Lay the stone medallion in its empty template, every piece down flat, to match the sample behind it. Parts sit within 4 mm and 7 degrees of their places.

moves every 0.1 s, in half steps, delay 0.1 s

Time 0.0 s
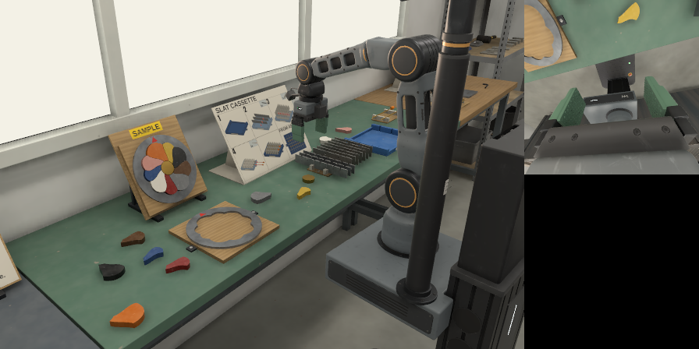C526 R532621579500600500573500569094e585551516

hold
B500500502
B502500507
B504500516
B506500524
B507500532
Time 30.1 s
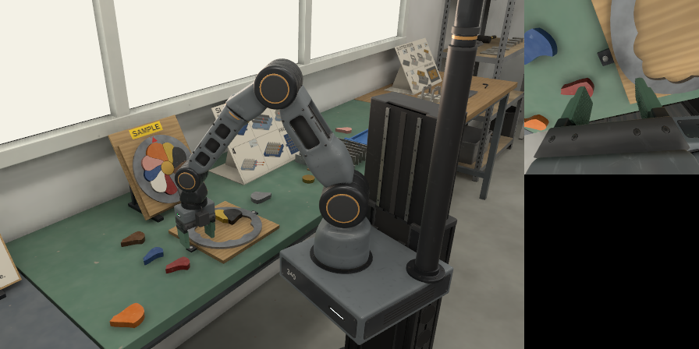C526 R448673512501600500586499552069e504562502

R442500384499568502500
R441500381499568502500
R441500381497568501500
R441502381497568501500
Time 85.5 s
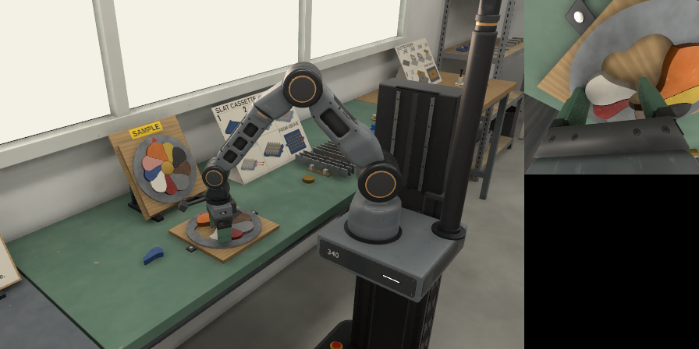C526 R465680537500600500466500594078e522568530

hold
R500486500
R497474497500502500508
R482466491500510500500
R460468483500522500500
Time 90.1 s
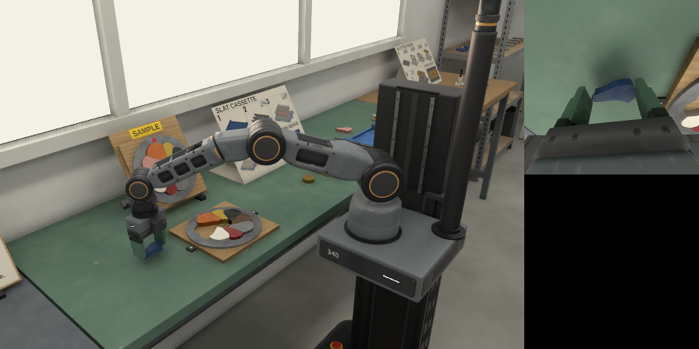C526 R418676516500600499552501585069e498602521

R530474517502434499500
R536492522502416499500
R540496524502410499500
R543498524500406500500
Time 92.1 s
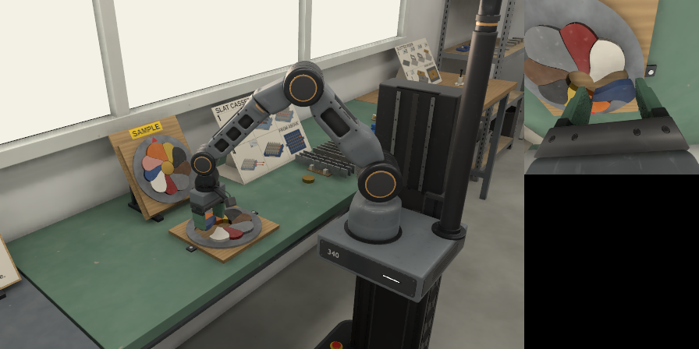C526 R458672539500600500445500417069e522568531

R504520502500492500500
R500512500
hold
hold
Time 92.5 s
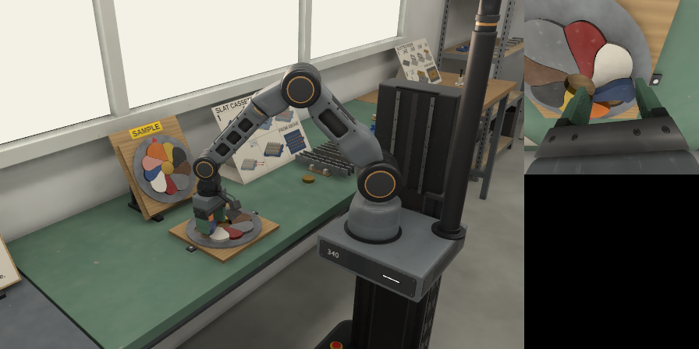C526 R458676540500600500450500413069e521569532

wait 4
R498500501
R497502503
R495504504500502500500
R497504503
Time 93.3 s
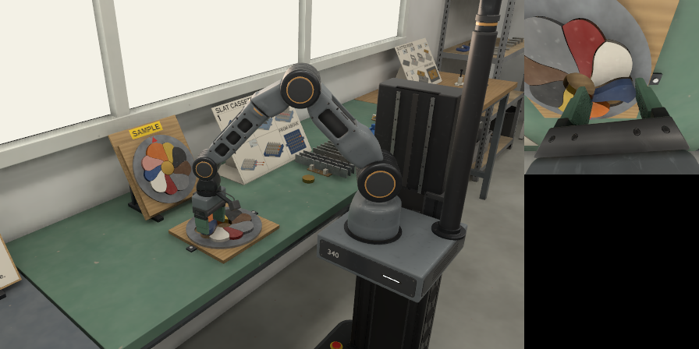C526 R458676540499600500450500413069e521569532

R500504500
R500506500
R502506499
R503506500500498500500
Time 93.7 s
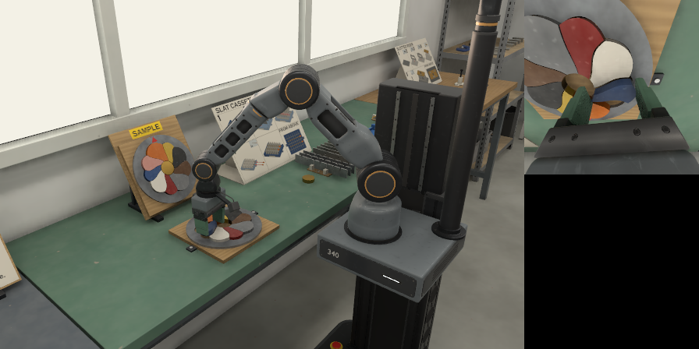C526 R458677540499600500449500414069e520570532

R504506502
R503506500
R500506500
R500506500
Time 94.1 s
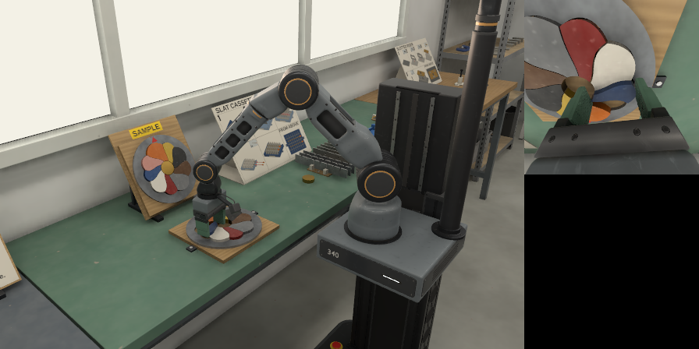C526 R458678540500600500450500413069e520571532

R500504500
R499504498
R500506497
R499506498
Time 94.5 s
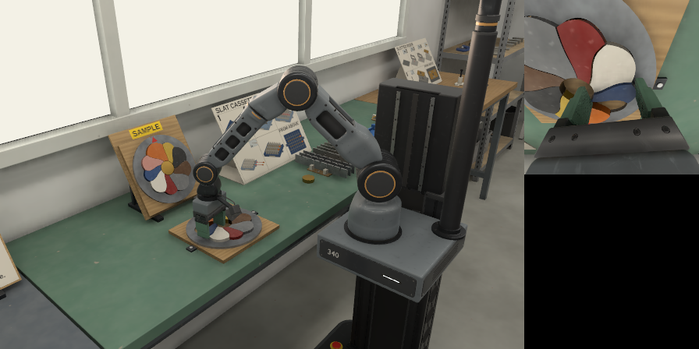C526 R458680540499600500450500413069e519571532

hold
R500500500
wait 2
R500500500500500500510
R500500500500500500506
hold
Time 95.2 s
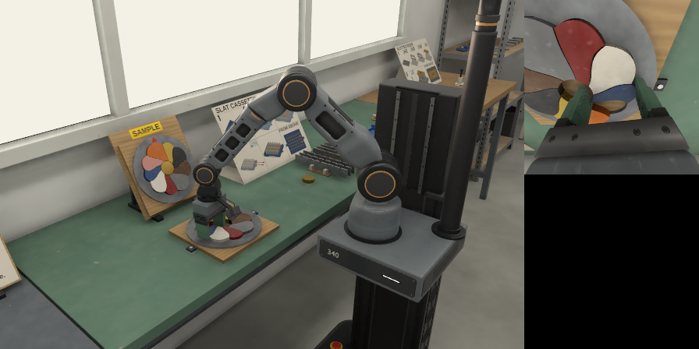C526 R458680540499600500450500413069e519571532

hold
hold
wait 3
R500488500
R500474500
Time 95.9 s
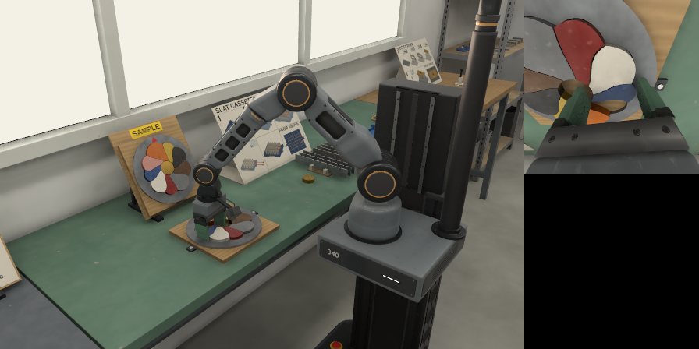C526 R458680540499600500450500413075e519571532

R500448500
R500432500500500500516
R500440500
R500464500
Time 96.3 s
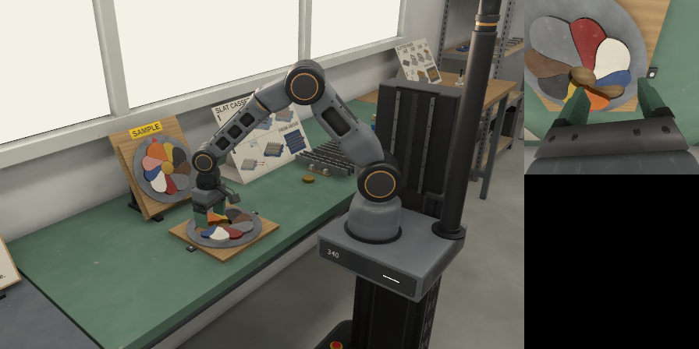C526 R458669540499600500450500413075e523567531

R500486500
hold
hold
R500500500
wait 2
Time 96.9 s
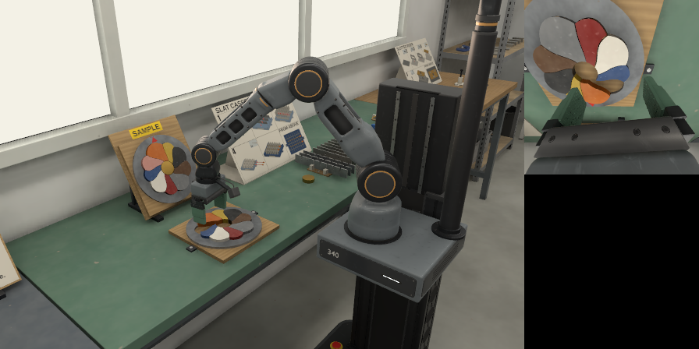C526 R458666540499600500450500413091e526565531

B499500500
B493500500
B485500500
B476500500
B469500500
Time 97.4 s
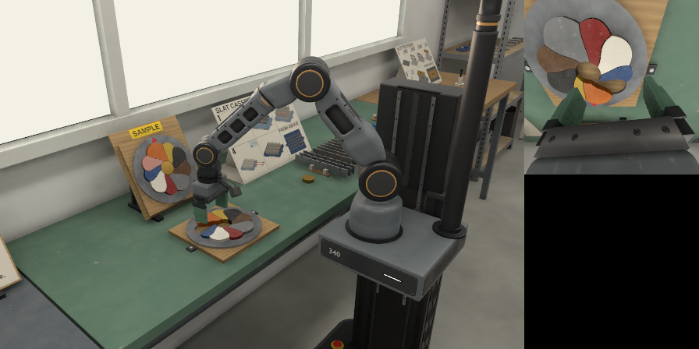C526 R461666543500600500450500413091e529565535

B462500500
B455500500
B448500500
B442500499
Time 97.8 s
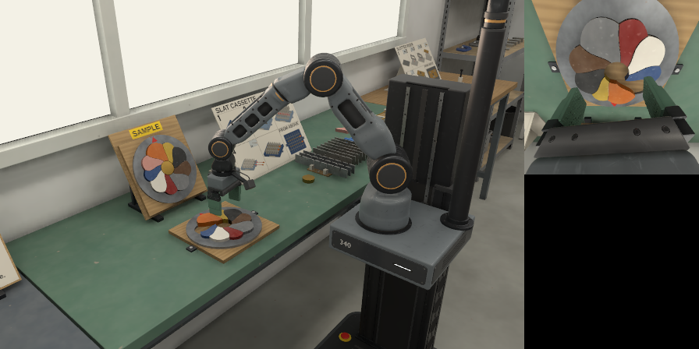C526 R470666553500600500450500413091e538565545

B437500499
B433500499
B430500500
B428500500
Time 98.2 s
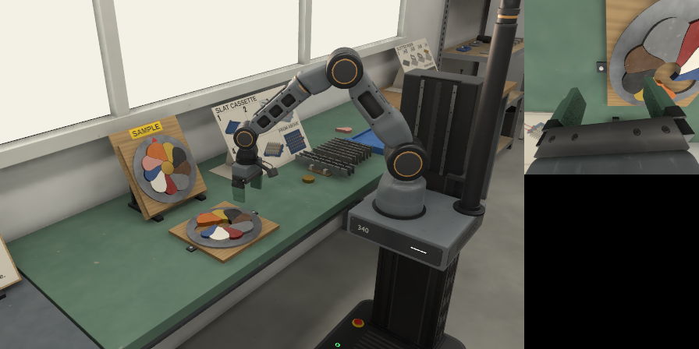C526 R490666576500600500450500413091e560565570

B426500500
B426500499
B426500499
B428500499
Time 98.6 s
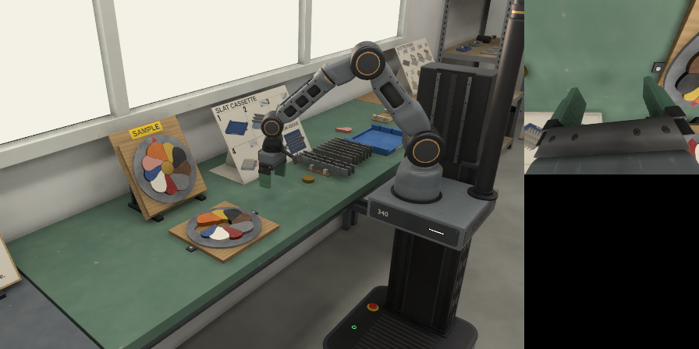C526 R510666599499600500450500413091e580565593

B430500500
B433500500
B437500500
B442500500
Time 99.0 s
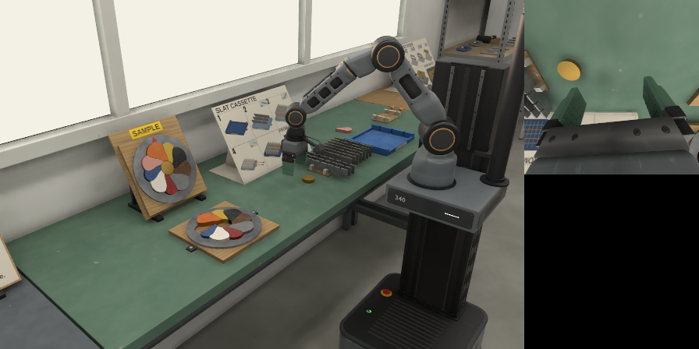C526 R527666618499600500450500413091e595565609

B448500500
B454500500
B461500499
B469500500
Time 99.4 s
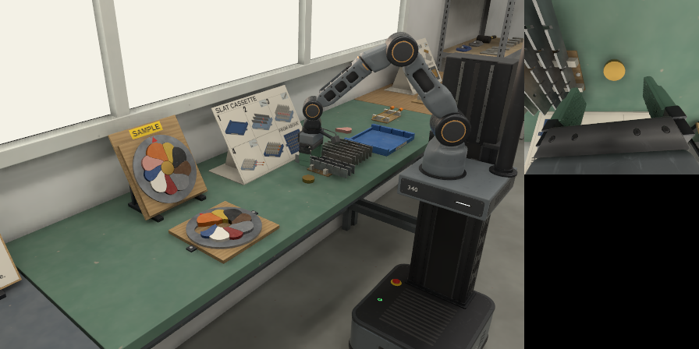C526 R543666637499600500450500413091e612565629

B477500500
B485500500
B493500500
hold
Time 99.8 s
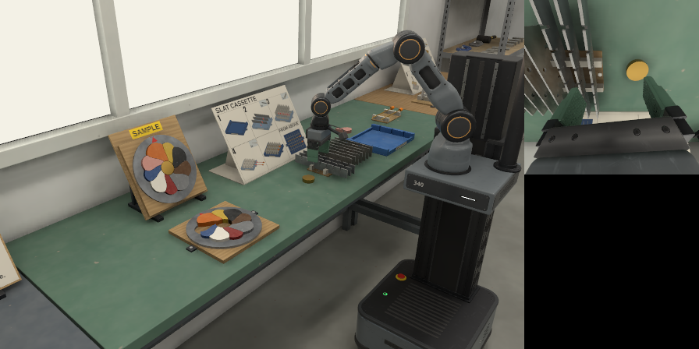C526 R549666643499600500450500414091e617565634

hold
R503500510500502500500
R510500525500508500500
R520500556500518500500
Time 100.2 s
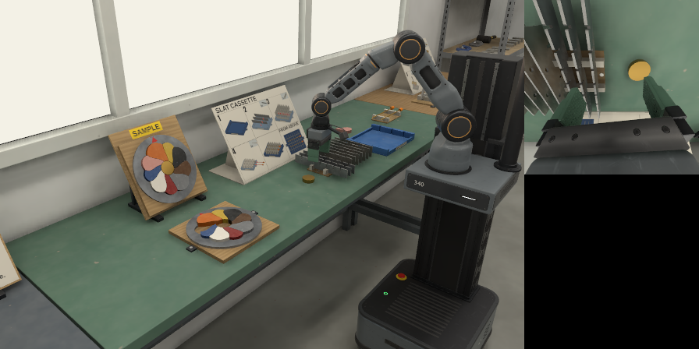C526 R549666644499600500449500414091e617565634

R532500588500526500500
R539500613500532500500
R543500623500536500500
R544500628500538500500
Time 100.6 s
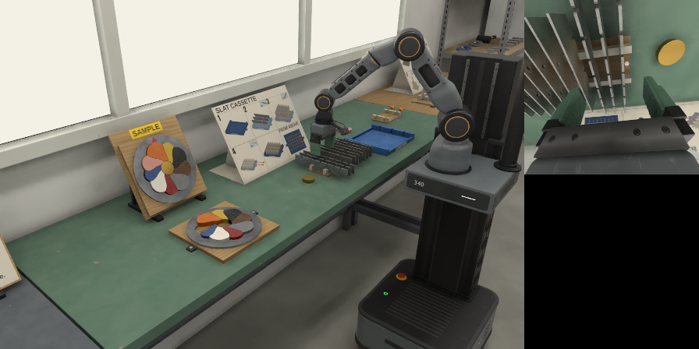C526 R556666664499600500433500426091e621564643

R545498629500540500500
R546498631502540499500
R548500629502538499500
R545502629502538499500
